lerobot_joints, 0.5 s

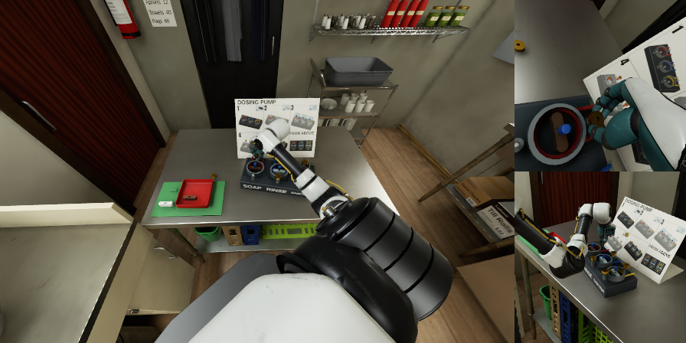R joints 12 37 98 33 -72 7, 496 -431 105, -1 -1 -100, 100 -5 -1, 17, tips 16 30 124, 23 64 125, 6 61 124, -10 42 56, -22 41 51. Torso joints 444. Base. Head -40 50. Camera 50 -56 682, 49 -41 -77, -64 -77 0
{"j1.pos": 12.0, "j2.pos": 37.1, "j3.pos": 98.0, "j4.pos": 33.0, "j5.pos": -72.3, "j6.pos": 7.4, "grip.pos": 18, "thumb_x.pos": 16.1, "thumb_y.pos": 30.5, "thumb_z.pos": 124.0, "index_x.pos": 23.1, "index_y.pos": 63.8, "index_z.pos": 125.1, "middle_x.pos": 5.6, "middle_y.pos": 61.3, "middle_z.pos": 124.5, "ring_x.pos": -10.2, "ring_y.pos": 42.1, "ring_z.pos": 56.3, "little_x.pos": -21.6, "little_y.pos": 41.1, "little_z.pos": 51.3, "t1.pos": 444.1, "forward.pos": 0.0, "left.pos": 0.0, "turn_left.pos": 0.0, "pan.pos": -40.0, "tilt.pos": 49.9}

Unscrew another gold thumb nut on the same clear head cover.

{"j1.pos": 27.4, "j2.pos": 40.9, "j3.pos": 76.7, "j4.pos": 68.7, "j5.pos": -87.2, "j6.pos": -56.1, "grip.pos": 2, "thumb_x.pos": 16.0, "thumb_y.pos": 57.5, "thumb_z.pos": 113.0, "index_x.pos": 22.1, "index_y.pos": 48.8, "index_z.pos": 120.0, "middle_x.pos": 5.4, "middle_y.pos": 50.0, "middle_z.pos": 119.7, "ring_x.pos": -10.5, "ring_y.pos": 42.3, "ring_z.pos": 56.1, "little_x.pos": -21.6, "little_y.pos": 42.1, "little_z.pos": 50.3, "t1.pos": 444.0, "forward.pos": -0.1, "left.pos": 0.1, "turn_left.pos": 0.0, "pan.pos": -40.0, "tilt.pos": 49.9}
